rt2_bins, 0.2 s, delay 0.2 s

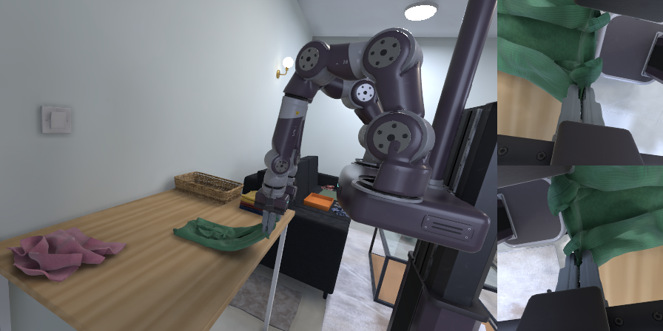R 331 -58 130, 0 15 -99, 100 2 1, 7. L 327 52 131, 1 -14 -99, -100 -2 -1, 7. Base. Camera 150 743 463, 36 -91 -19, -91 -39 14

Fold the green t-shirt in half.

0 122 127 131 128 128 128 240 122 128 131 128 128 128 240 128 128 128
